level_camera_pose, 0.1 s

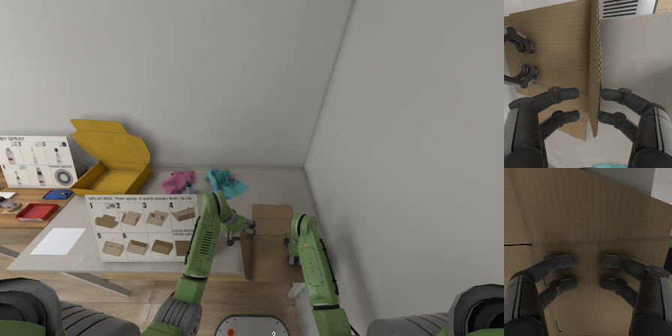R 177 778 270, 0 100 1, -5 1 -100, 30, tips 19 -23 131, 18 23 130, -18 23 130, -18 -23 130. L -29 705 317, 37 93 0, -93 37 2, 25, tips 18 22 128, 18 -19 129, -18 -19 129, -18 22 128. Base. Camera 778, 0 70 72, 100 0 0
R544695317500600501495501400030t500500500i500500500m500500500r500500500 L493676329537593500407537502025t500500500i500500500m500500500r500500500 B500500500

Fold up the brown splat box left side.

R544697317500600500495500400035t500499501i500503504m500502504r500497502 L500675329535594500406535501021t500498501i500503499m500502499r500495500
